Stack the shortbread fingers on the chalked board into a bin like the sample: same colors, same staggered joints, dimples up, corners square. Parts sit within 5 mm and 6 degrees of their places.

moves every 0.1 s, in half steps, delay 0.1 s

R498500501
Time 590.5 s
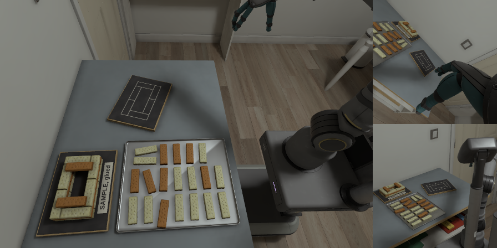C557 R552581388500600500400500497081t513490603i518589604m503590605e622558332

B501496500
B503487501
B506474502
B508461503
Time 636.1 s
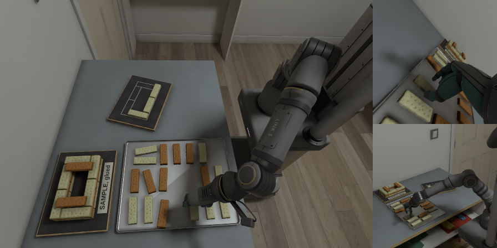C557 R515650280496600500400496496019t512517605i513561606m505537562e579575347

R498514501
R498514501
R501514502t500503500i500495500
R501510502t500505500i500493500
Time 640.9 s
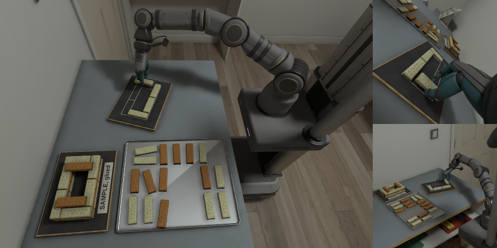C557 R466648397500600497476497403012t513521605i513553606m505538552e546598409

R502514499
R504512498t500510497i501491497
R504510498t500504499i500496499
R504508500t500499500i500501500
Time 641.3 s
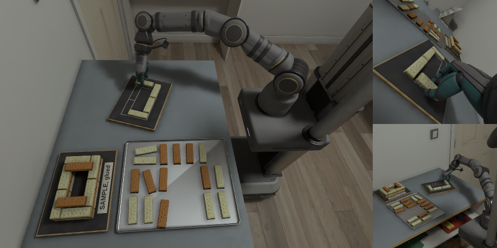C557 R466650397500600497475497403012t513522605i513553606m505538552e546598410

hold
Rt500498500i500501500
R500500500t500498500i500502500
Rt500496500i500504500
Rt500496500i500507500m500499504
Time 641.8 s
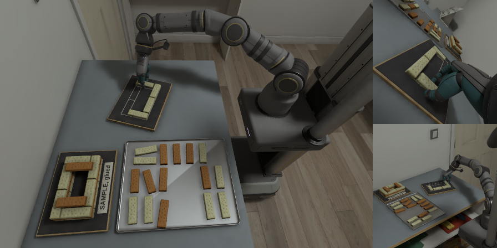C557 R467651397500600497476497403015t512519605i513556606m505538552e546597410

Rt500498500i500505500m500498506
Rm500499507
Rt500501500m500500505
R500488500m500501504
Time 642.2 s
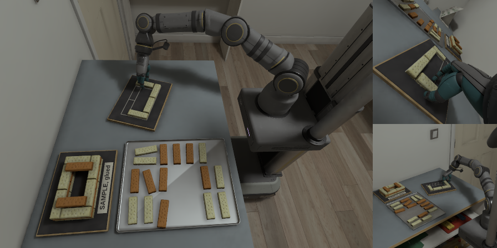C557 R466651397500600497475497403020t512516605i512562606m505536558e546598410

R499474498m500500502
R500458480500504500500m500500502
R500448458498512496500
R502446424497522493500
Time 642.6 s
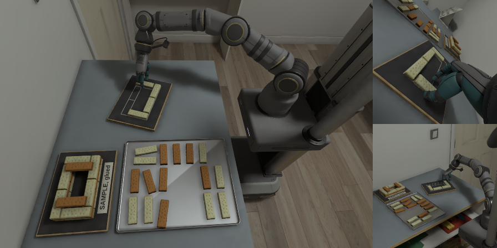C557 R466648396500600497475497403020t512517605i513562606m505536562e547597410

R502452395495530489500
R504462375494536487500
R503470364494540487500
R504478360492540488500
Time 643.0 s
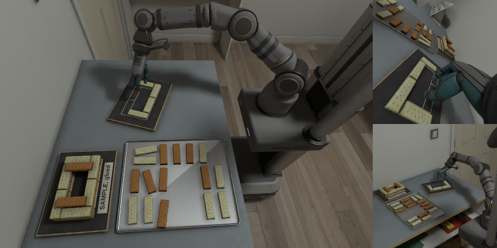C557 R467640382504600495462497408020t512517605i513562606m505536562e550588405

R505484359492542488500
R505490359491542489500
R505492359491542489500
R504496360489542490500
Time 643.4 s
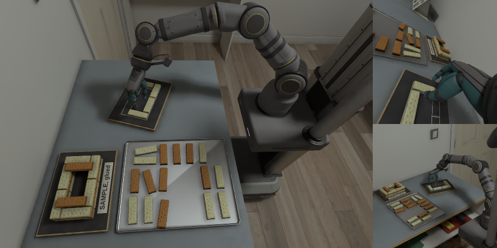C557 R468638359509599489441497419020t512517605i513562606m505536562e553580396

R504498360489540490500
R504502360489540490500
R505504359487542491500
R505506357487542491500
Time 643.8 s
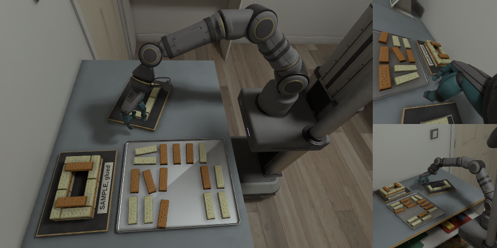C557 R468637336512598482425497434020t512517605i513562606m505536562e554578386

R505508359486542493500
R505512359486542493500
R505514359487542495500
R506520361485542496500
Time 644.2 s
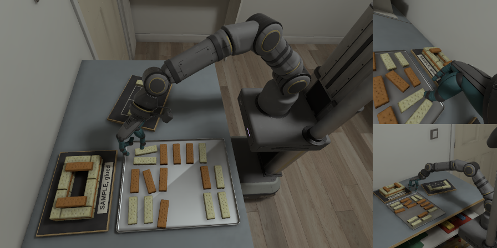C557 R469639313511595472411497454020t512517605i513562606m505536562e555579374

R506526361485540496500
R507530371486538498500
R506536383487534500500
R507538409489528501500
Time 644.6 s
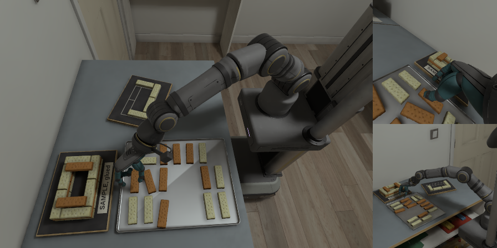C557 R470643291507593463403497475020t512517605i513562606m505536562e556584358

R506540436491520500500
R503532463
hold
hold
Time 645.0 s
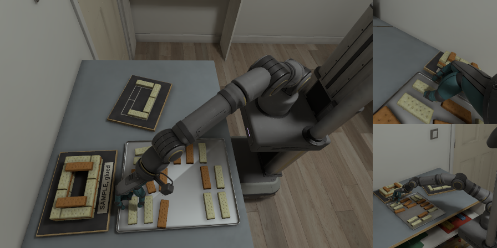C557 R471649278502591458401497488020t512517605i513562606m505536562e558591348

hold
hold
R501500502
R501504502
R501508502
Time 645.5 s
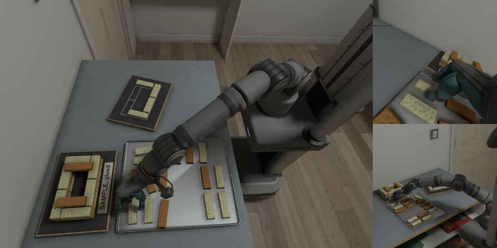C557 R471650277502590457401497488020t512517605i513562606m505536562e558592347

R501512502500498500500
R499514503
R499516503
R499514503t500504500i500495500
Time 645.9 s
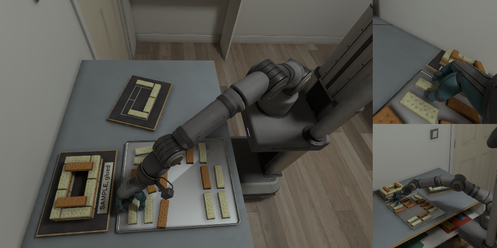C557 R471652277502591458401497488020t512517605i513562606m505536562e557593347

R499512503t500506500i500493500
Ri500492500
Rt500505500i500492500
Rt500501499i500496499
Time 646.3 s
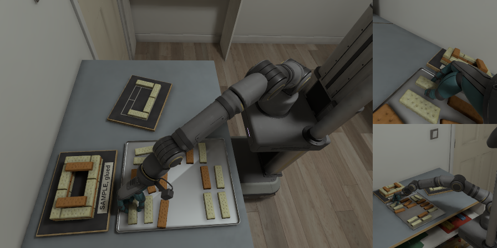C557 R471654277502590457401496487012t512521605i512556606m505536562e557594347

Rt500506499i501493498m500500499
Rt501510497i502490496m500500497
R501500502t501511497
Rt501512497i502490497m500500497
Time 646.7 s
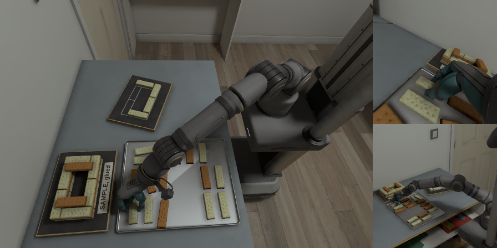C557 R471654277502591458401497487011t513522605i513554605m505537561e557594347

R501492502t500511497m500500497
R499476503
R499454507t501509498i501491498m500500497
R499428516500502500500t501506499i500493499
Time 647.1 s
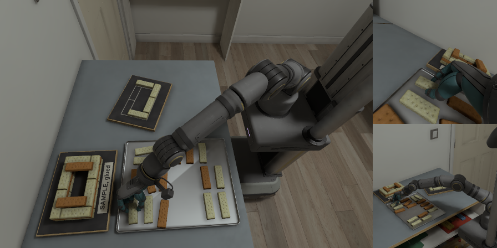C557 R471652277502591458401497487010t512523604i513554605m506537557e557593347

R496410535500504500500t501505499i500494499
R493398561500506500500
R490400588500508500500m500500501
R488412609500510500500
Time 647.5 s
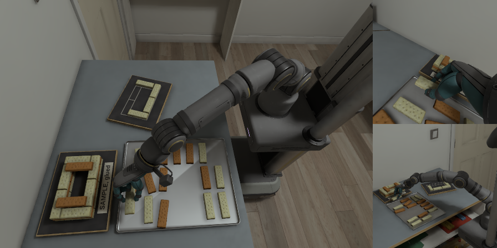C557 R470639283501591458401496490011t513522604i513555606m506537556e559587351

R487428625500512500500
R485446635500512500500
R484460642500514500500
R484472646500514500500
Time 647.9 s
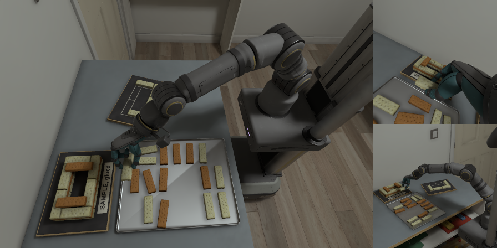C557 R468628302498590457400496496011t513522604i513555606m506537556e563576360

R484482648502514499500
R484490648502514499500
R483498649502514499500
R482504647500514500500
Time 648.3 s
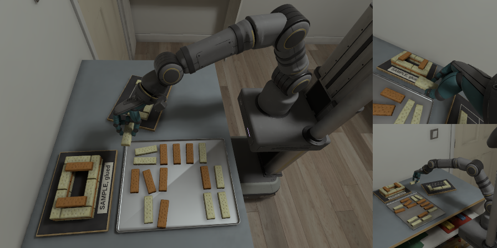C557 R465625326495591458400496504011t513522604i513555606m506537556e566570370

R483512649500514500500
R484518646500514500500
R484524646500514500500
R485532644502514499500
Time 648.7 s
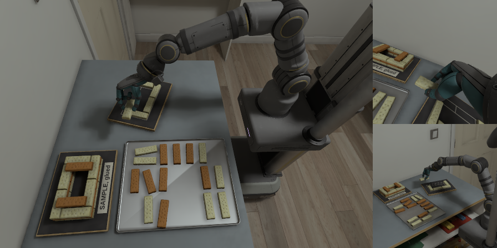C557 R462627349492591458401496511011t513522604i513555606m506537556e567568379

R484540642502514499500
R485550639500514500500
R484558628500512500500
R487566611500510500500
